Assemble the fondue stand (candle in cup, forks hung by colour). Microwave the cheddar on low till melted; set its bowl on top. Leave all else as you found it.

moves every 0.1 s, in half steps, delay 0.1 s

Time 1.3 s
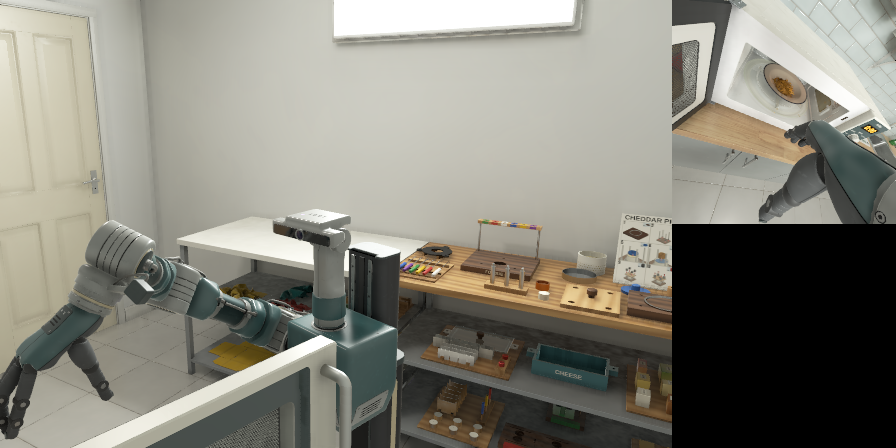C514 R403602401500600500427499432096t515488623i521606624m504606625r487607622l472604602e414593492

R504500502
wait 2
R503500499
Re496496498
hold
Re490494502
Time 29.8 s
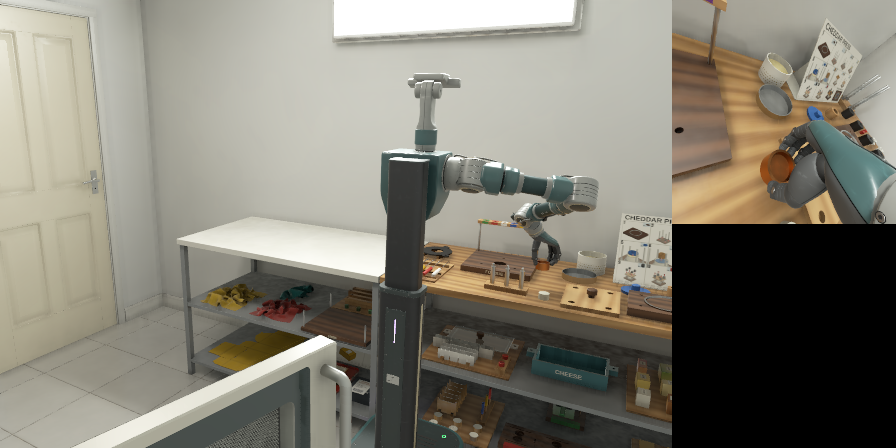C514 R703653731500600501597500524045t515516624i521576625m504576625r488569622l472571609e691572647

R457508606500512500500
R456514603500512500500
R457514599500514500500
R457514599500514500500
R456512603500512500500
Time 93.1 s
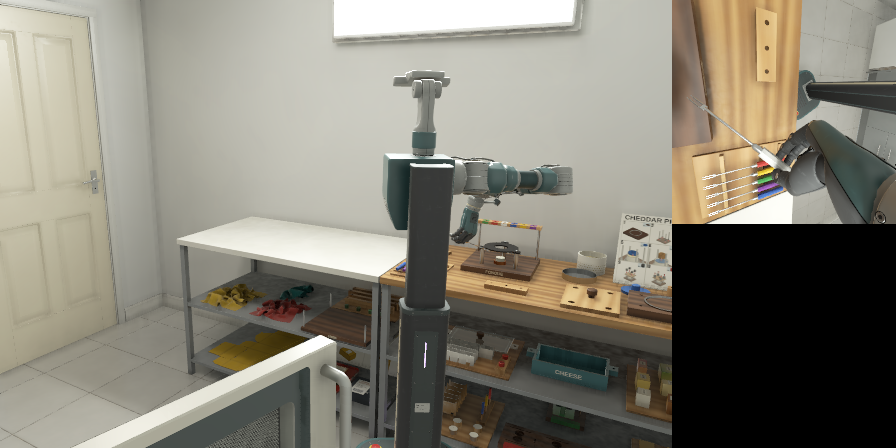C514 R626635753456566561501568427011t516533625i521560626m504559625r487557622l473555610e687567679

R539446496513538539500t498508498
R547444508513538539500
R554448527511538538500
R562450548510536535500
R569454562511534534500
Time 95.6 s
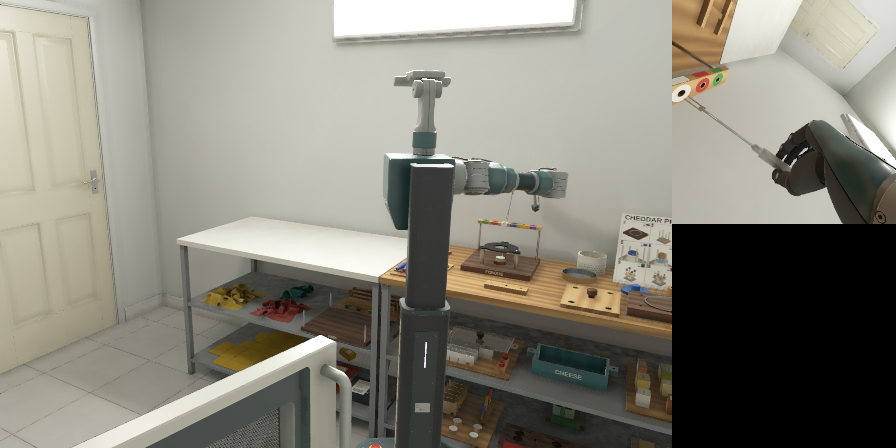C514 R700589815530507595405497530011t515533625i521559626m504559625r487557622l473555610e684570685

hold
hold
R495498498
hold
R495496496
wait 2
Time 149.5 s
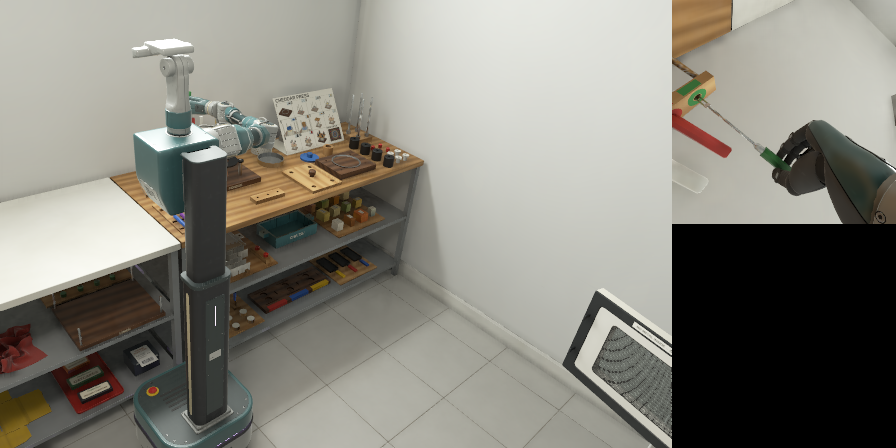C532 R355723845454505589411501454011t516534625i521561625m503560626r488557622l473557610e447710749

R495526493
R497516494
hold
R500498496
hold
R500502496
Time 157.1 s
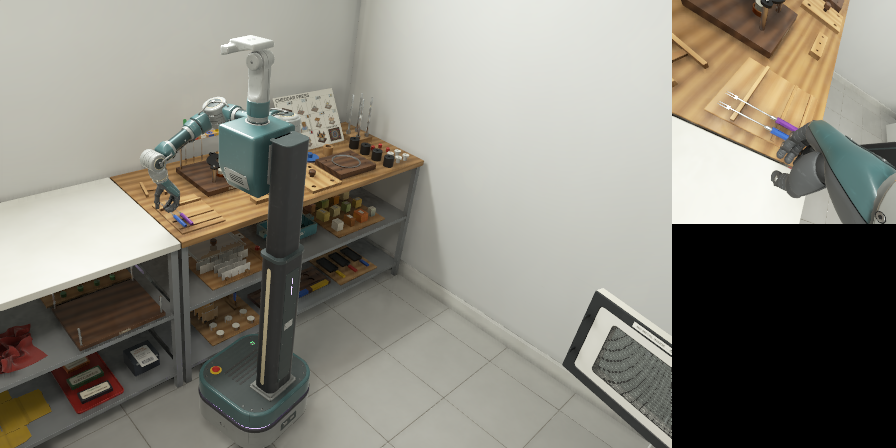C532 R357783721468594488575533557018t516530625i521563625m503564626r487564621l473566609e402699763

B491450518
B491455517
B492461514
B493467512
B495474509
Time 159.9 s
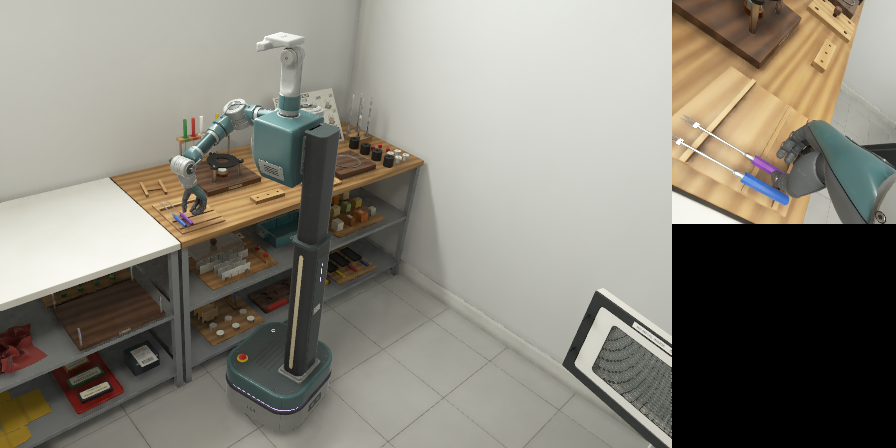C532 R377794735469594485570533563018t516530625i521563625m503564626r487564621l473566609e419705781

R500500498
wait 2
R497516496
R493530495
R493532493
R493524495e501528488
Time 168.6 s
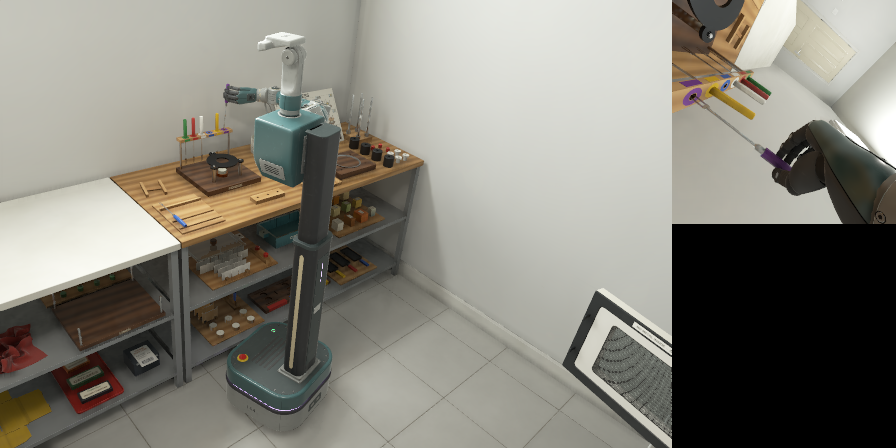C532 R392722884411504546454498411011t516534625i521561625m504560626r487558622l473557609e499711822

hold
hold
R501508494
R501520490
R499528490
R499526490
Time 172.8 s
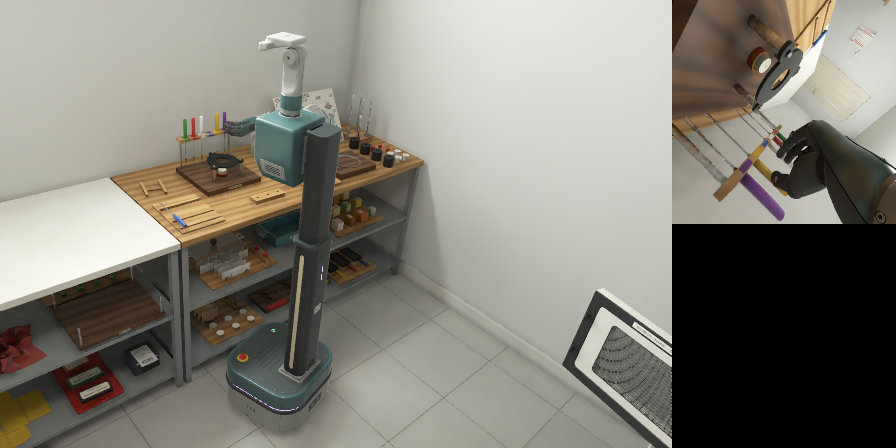C532 R396756865406510532471527408019t515530625i521564626m504564626r487564622l473566609e504719819

R482512427530462471500e478470512
R482514427530464471500
R482512427532464472500
R481514425530464471500
R479512425530464471500
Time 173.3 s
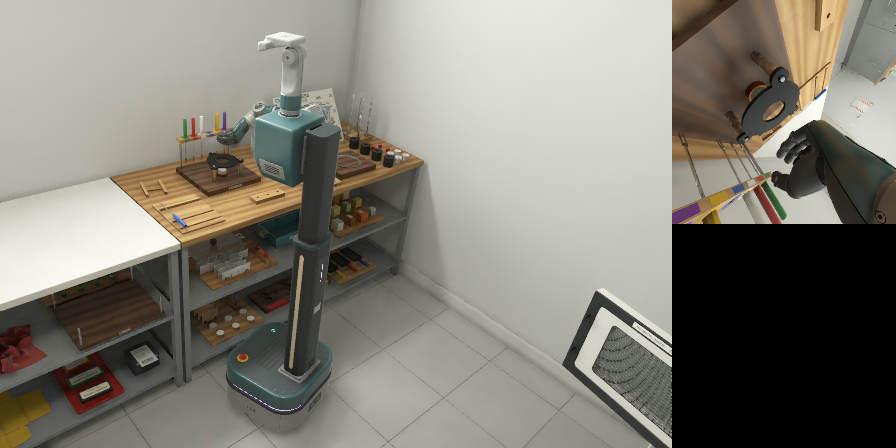C532 R390761846405530506511554417019t515530625i521564626m504564626r488564622l473566609e500711822

R479512425530464471500
R479512425532464472500
R479514425532464472500
R477514425530464471500
R477514425530464471500
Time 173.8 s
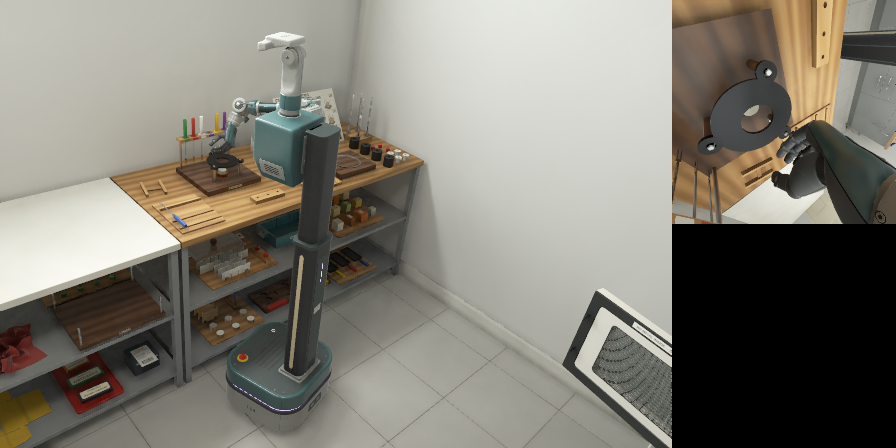C532 R385766827417554489550566444019t515530625i521564626m504564626r488564622l473566609e488708823

R477512425530464471500
R479512423529464473500
R477514423529464473500
R477514421532464472500
R477514421532464472500e402484464
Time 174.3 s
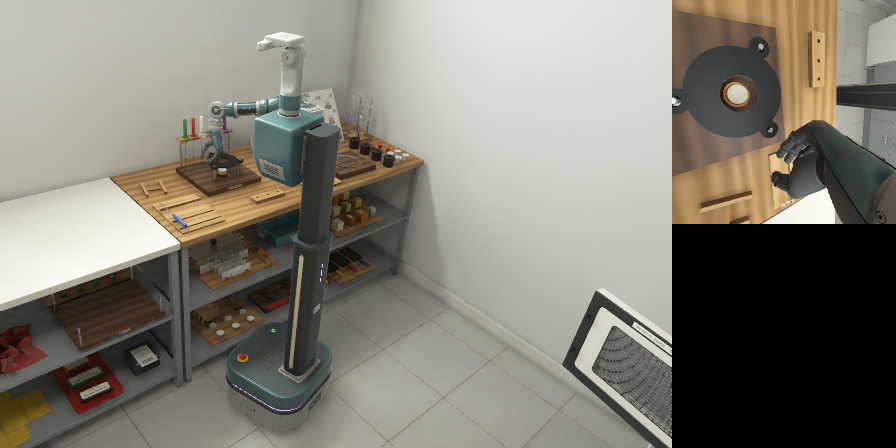C532 R379771807438577482579559482019t515530625i521564626m504564626r488564622l473566609e468705820

R477514421532464472500
R477514423530464471500
R477516421530464471500
R477516421531464474500
R480524429527470477500
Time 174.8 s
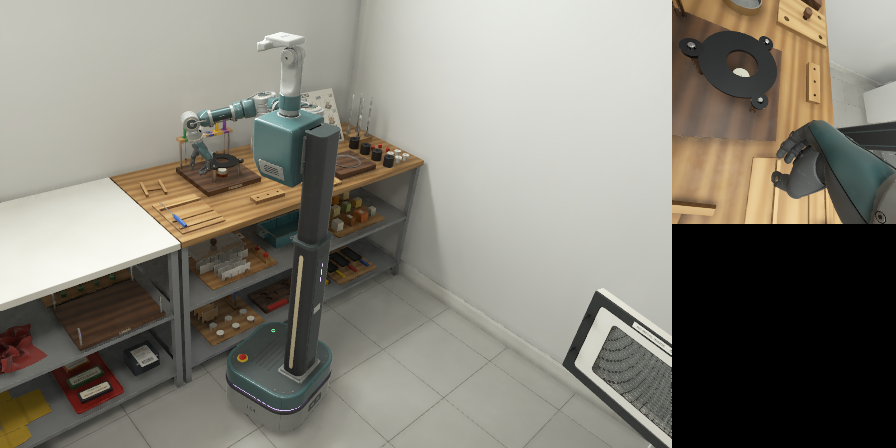C532 R374775788466594490590535524019t515530625i521564626m504564626r488564622l473566609e442703807

R486538448520478482500
R494540469511488489500
R498522486
hold
hold
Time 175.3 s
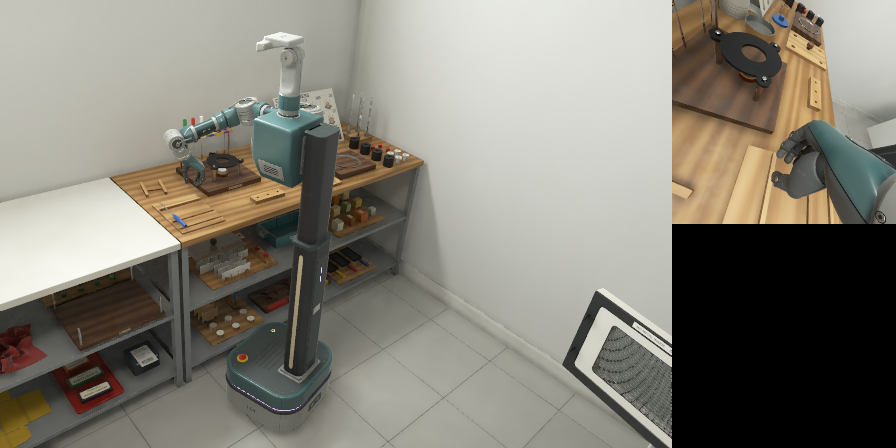C532 R371783777480598500588517544019t515530625i521564626m504564626r488564622l473566609e428706794

R502498498
B497502505
B489505518
B478508537
B467511554
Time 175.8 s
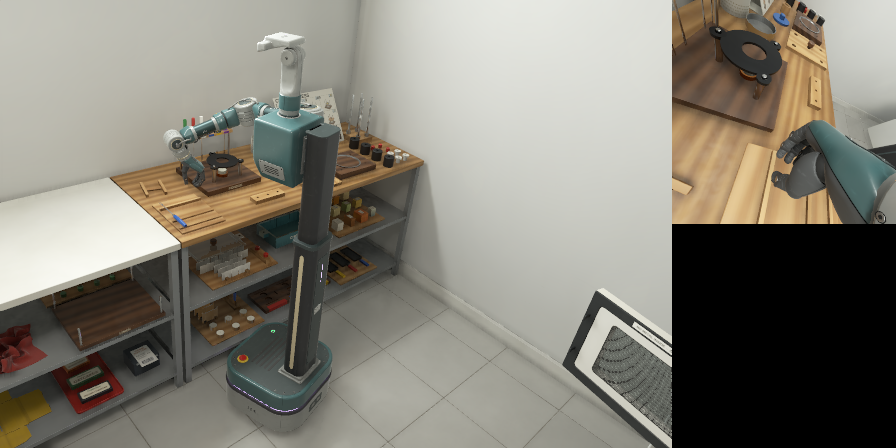C532 R370784774480598500587518545019t515530625i521564626m504564626r488564622l473566609e428706792

B461513562
B461514562
B467512553
B477508538
B490503518
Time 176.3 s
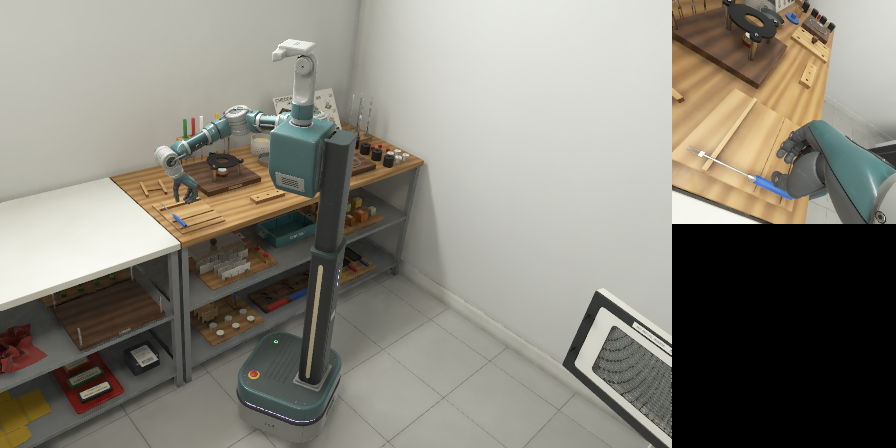C532 R370783734480598496576518562019t515530625i521564626m504564626r488564622l473566609e422706764

hold
hold
hold
hold
hold
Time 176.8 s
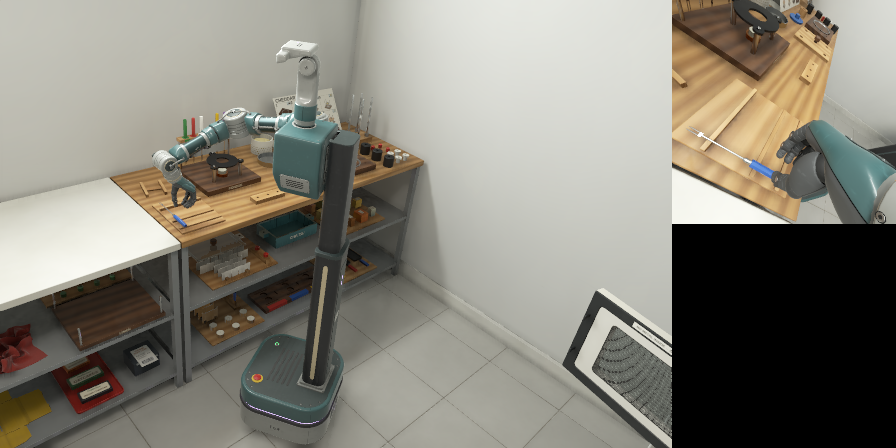C532 R370784730481598495574518565019t515530625i521564626m504564626r488564622l473566609e422706760

hold
hold
hold
R502520496
R504540497
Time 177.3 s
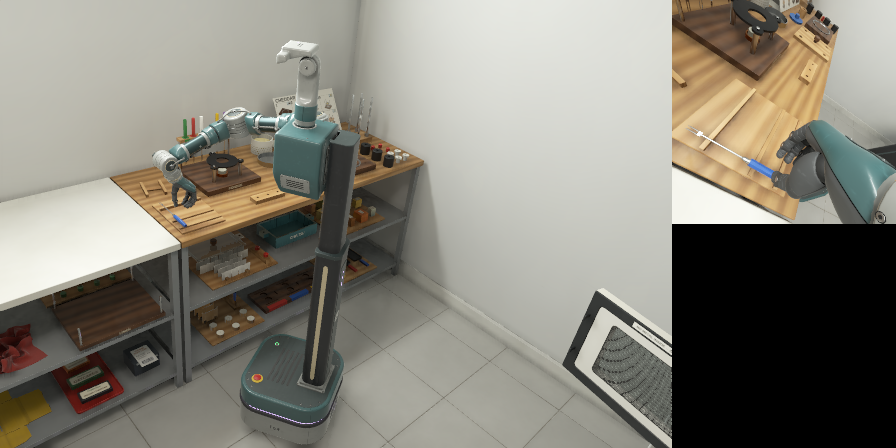C532 R370783729481598495574518565019t515530625i521564626m504564626r488564622l473566609e422706760

R504550497
R502544496
R500526496
hold
hold
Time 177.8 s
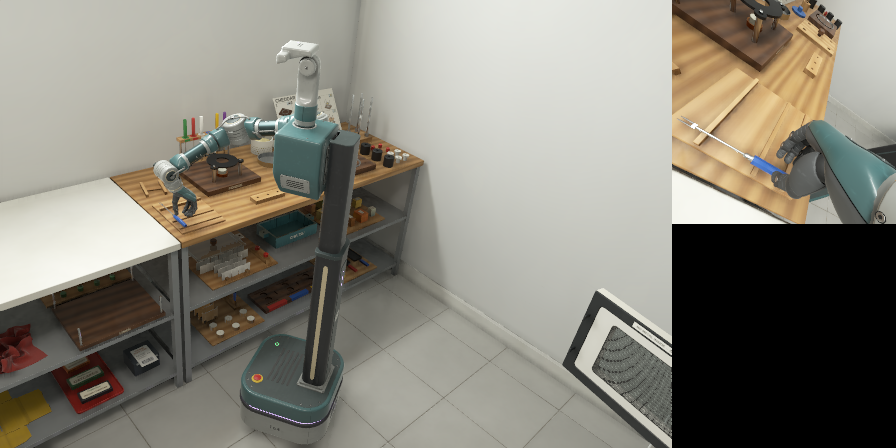C532 R371793729481598495574518565019t515530625i521564626m504564626r488564622l473566609e422712757

hold
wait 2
R500500500
hold
hold
R502498498
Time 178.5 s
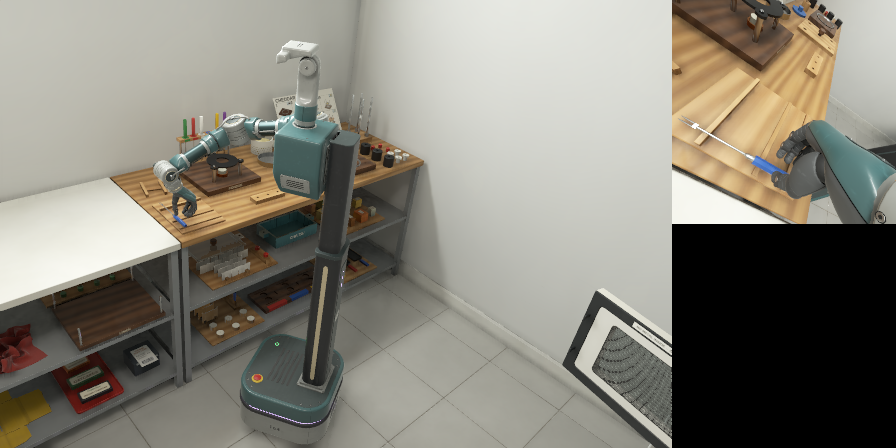C532 R370793729481598495574518565019t515530625i521564626m504564626r488564622l473566609e422712757

hold
R502500498
R498514498500498500500
R496530498
R497532496
R497526494
R498518496
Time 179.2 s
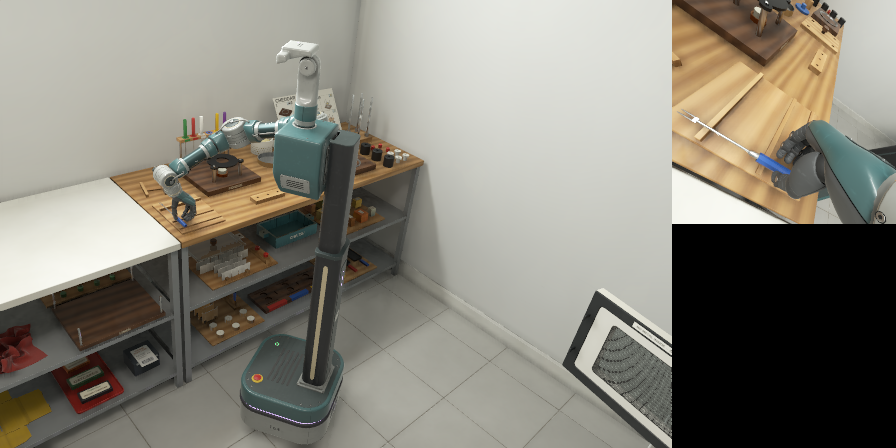C532 R369799729481598495574518565019t515530625i521564626m504564626r488564622l473566609e422714755

R500514498
hold
hold
hold
Rt500504500i500496500m500496500r500497500l500498500
Rt500507500i500494500m500494500r500495500l500496500
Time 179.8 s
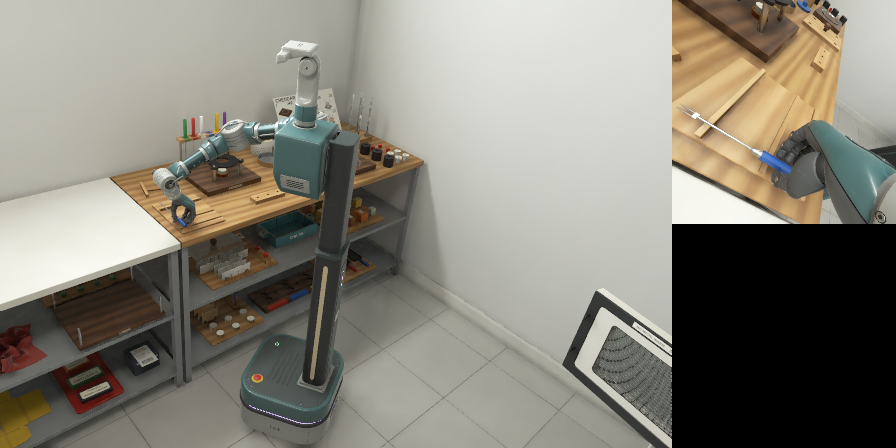C532 R369801729481598495574518565019t515530625i521564626m504564626r488564622l473566609e422716753

R500500498i500494500m500494500r500495500
Rt500502499m500499499r500495500l500496500
Rt501506498i500497499m500498499r500494500l500493500
Rt501509497i499496498
R502494498t501510497m500498499r500499499
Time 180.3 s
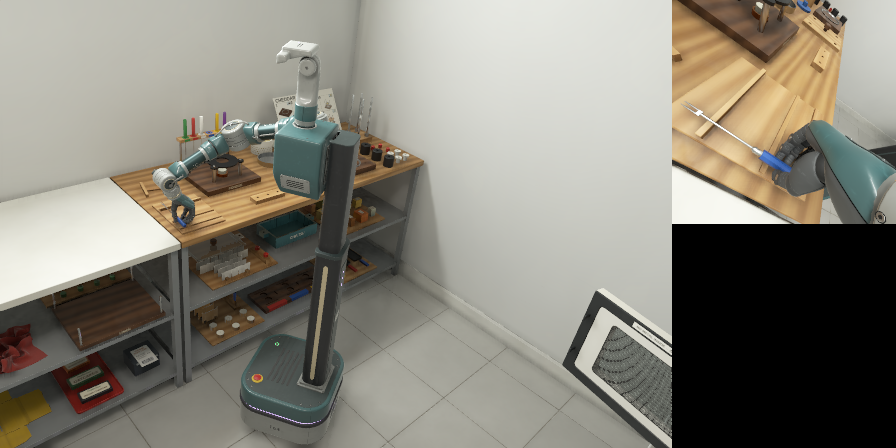C532 R369801729481598495574518565012t515532625i521559626m504559626r488557622l472558609e422716753

R502462498m500498499r500498499
R502424498t499508498i500495498
R502400502500502502500i500494498r500499500
R507396509496506503500
R514410532487518510500
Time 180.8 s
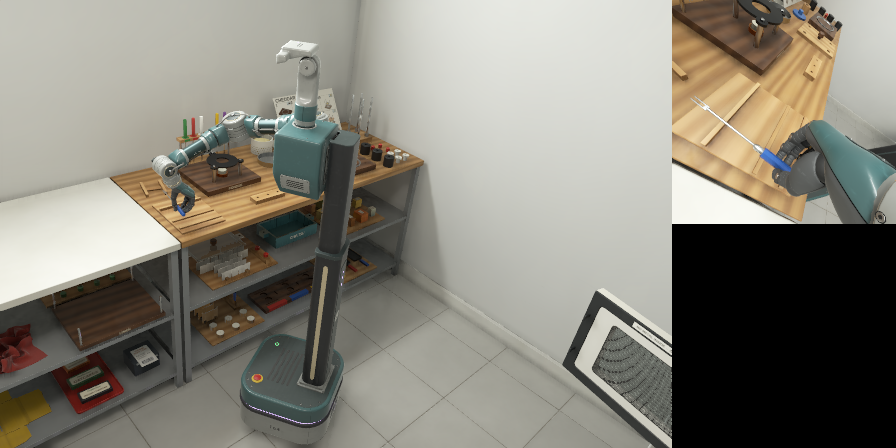C532 R369786729480598494574519565011t515533625i521560625m504559625r487557622l472555609e422709758

R522428555478528517500
R528444570471536523500
R530452572471538525500
R530460570471538525500
R528460568469538524500
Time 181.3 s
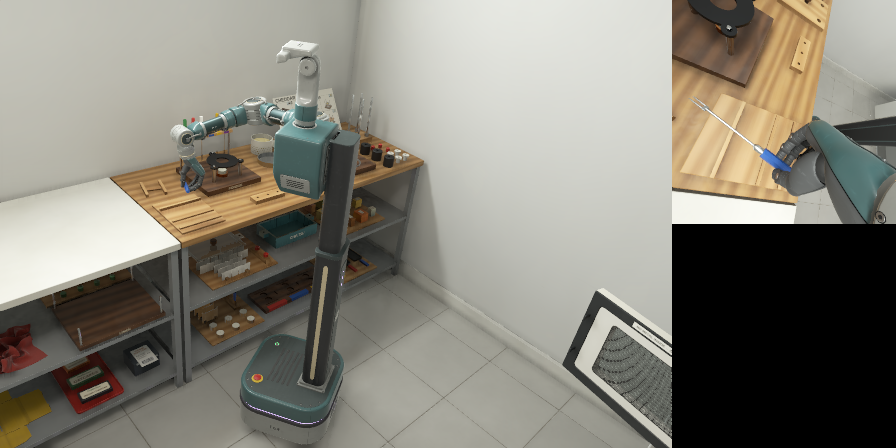C532 R375769744459589483582545536011t515533625i521560625m504559625r487557622l472555609e437700783

R530460568469538524500
R530460568469538524500
R530460568471538525500
R528460568471538525500
R528460568471538525500
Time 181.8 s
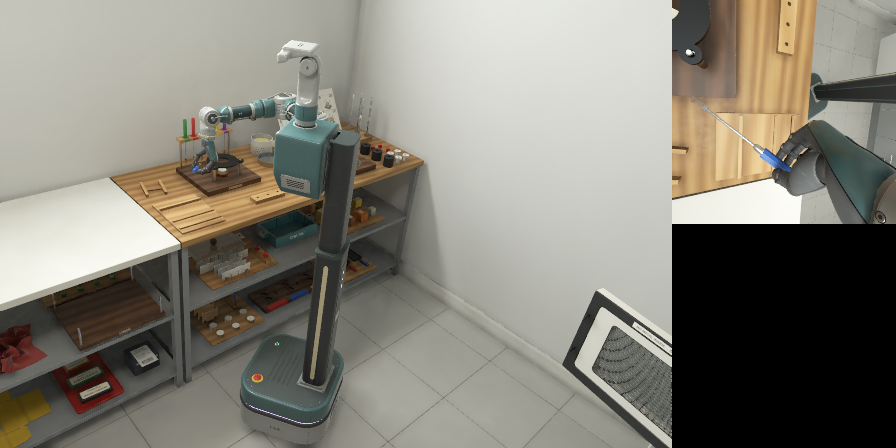C532 R381758763433571479574567492011t515533625i521560625m504559625r487557622l472555609e465699802

R528462568469538524500t498508498i500495499r500498499
R526460568469538524500
R524460567471536525500
R517462575471538525500
R510462582471538527500
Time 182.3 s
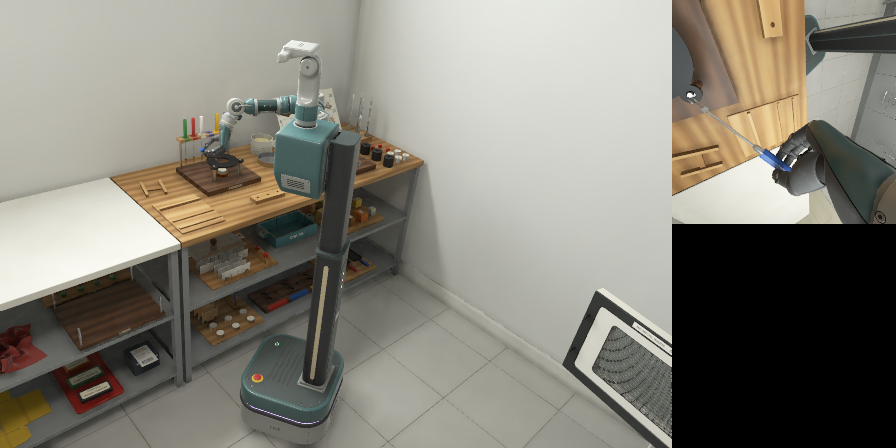C532 R387747781414549489548573451011t515533625i521560626m504559625r487557622l472555609e493697808

R502460589471536525500
R497462592471536525500
R493462592473536525500
R491462594473536523500
R491462594473536523500
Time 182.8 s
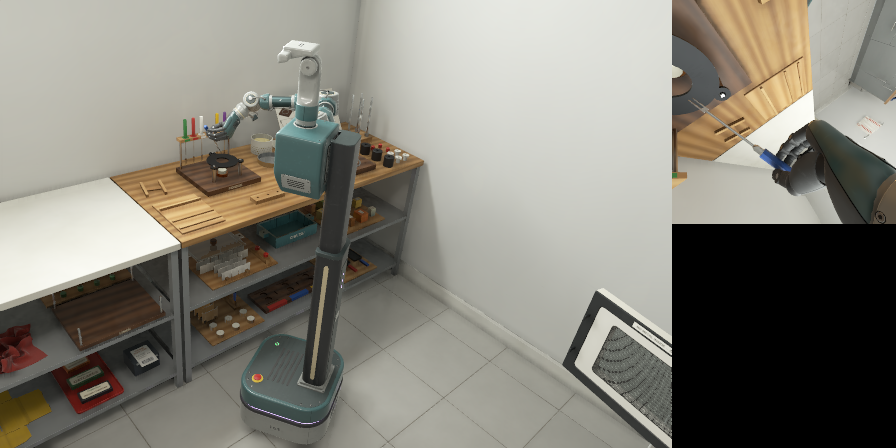C532 R386736807405528510511563423011t515533625i521560626m504559625r487557622l472555609e507694808

R491462592473536523500
R491462592473536525500
R489460591473536525500
R489460591473536523500
R489458591473536523500
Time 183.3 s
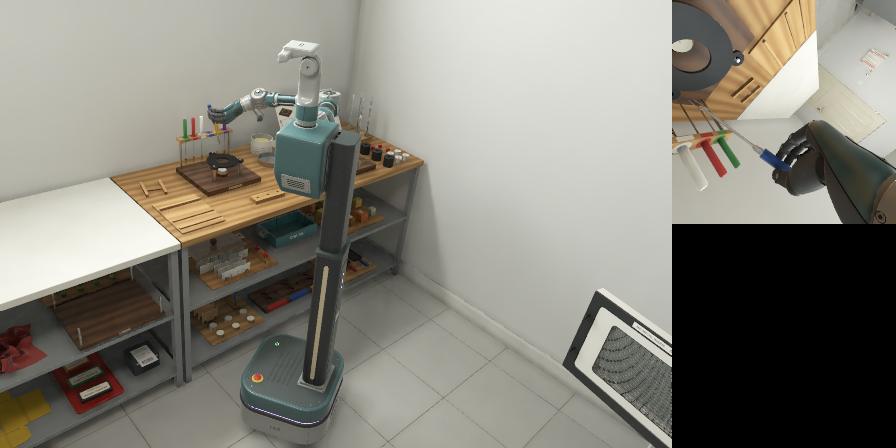C532 R384726833407514535472539412011t515533625i521560626m504559625r487557622l472555609e510694808

R489460591473536525500
R487460591473536525500e473508503
R487460591473536523500e470512500
R488460587473534523500e466518500
R492490566478526517500
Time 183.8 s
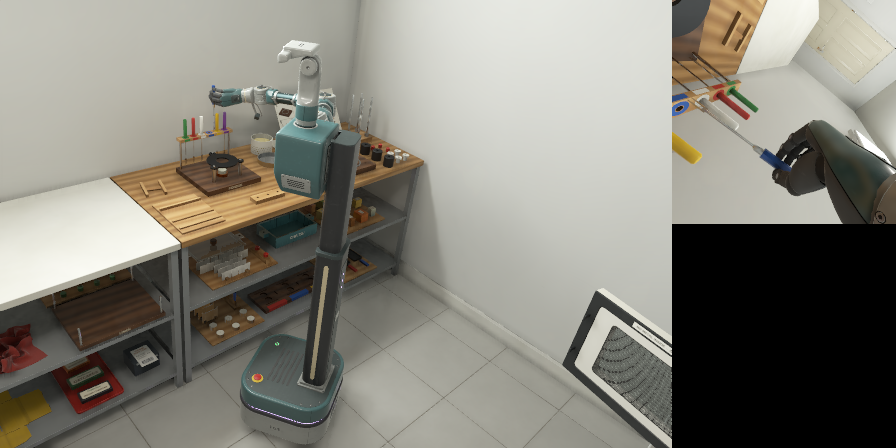C532 R381716859421508561440509421011t515533625i521560626m504559625r487557622l472555609e504696808

R495510542486518512500
R498516518
hold
hold
hold
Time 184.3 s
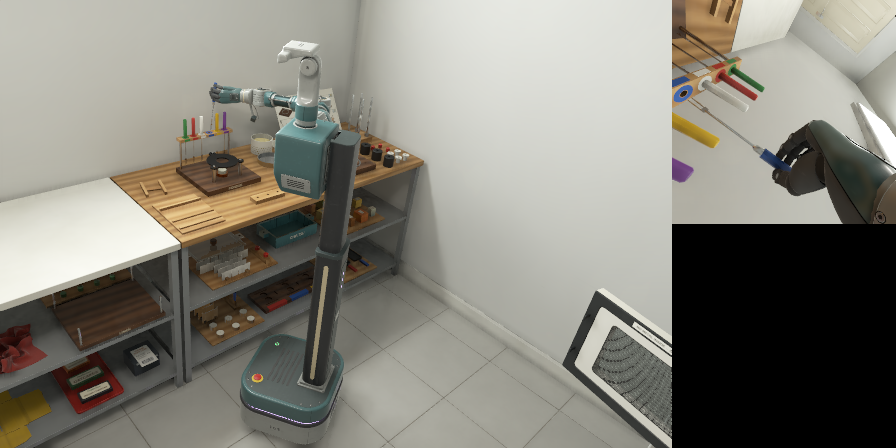C532 R380717868427508568431497427011t515533625i521560626m504559625r487557622l472555609e500700808

hold
hold
hold
R503498494
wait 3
R500504496
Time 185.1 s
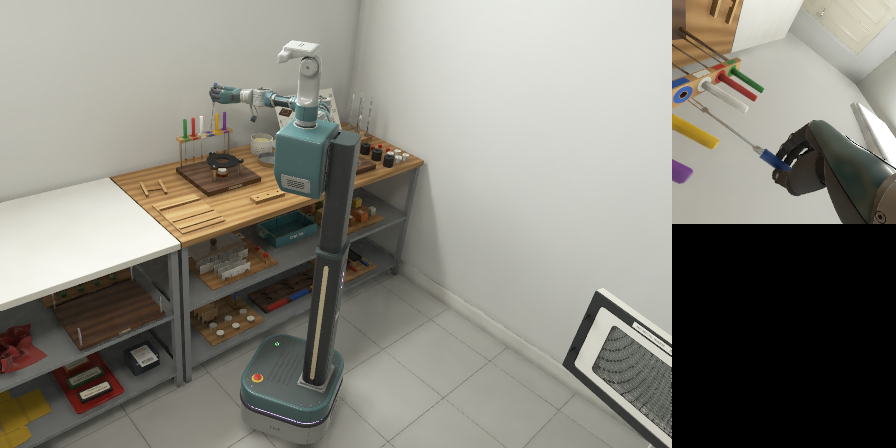C532 R380717868427508568432497427011t515533625i521560626m504559625r487557622l472555609e500700808

R498510496502502502500
R495514495
R490512497
R490508499
R492508497
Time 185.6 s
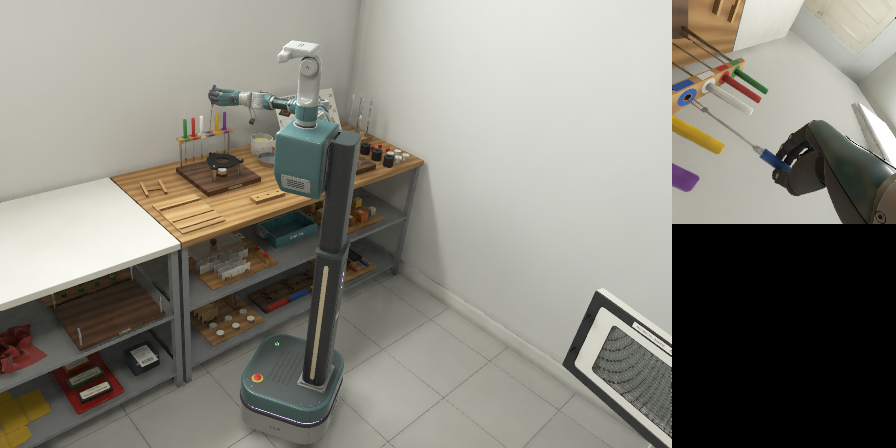C532 R379720868428507569431497428011t515533625i521560626m504559625r487557622l472555609e498702808

R498508496
R502506496
hold
hold
hold
R501508492
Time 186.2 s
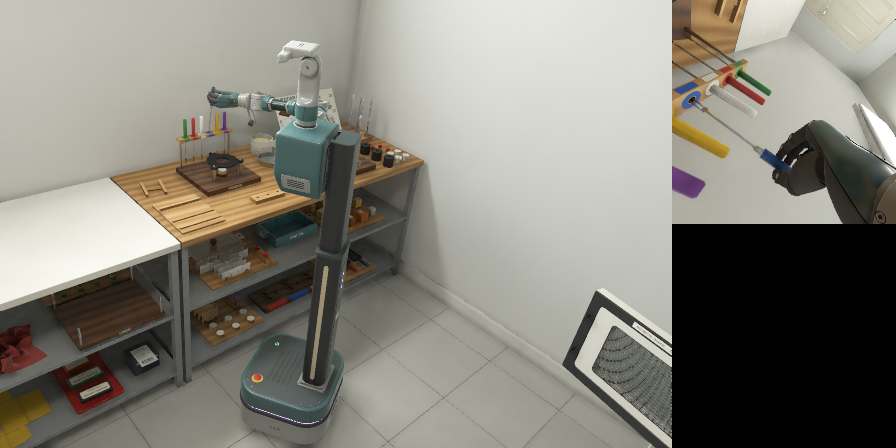C532 R378722868428507569431497428011t515533625i521560626m504559625r487557622l472555609e497704807

R499520490
R497528490
R499526492
R501516492
hold
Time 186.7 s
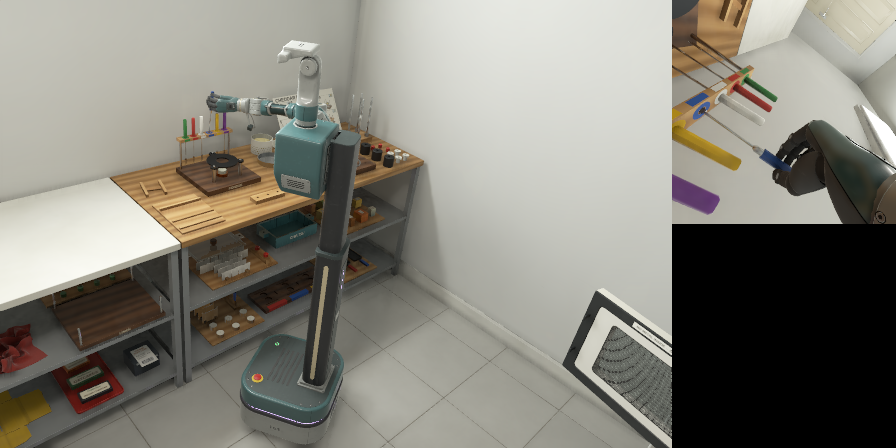C532 R377728867428507569431497428011t515533625i521560626m504559625r487557622l472555609e496707807

hold
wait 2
R499516494502500498500
R495538491502500496500
R491564487507500493500
R490574485509500489500
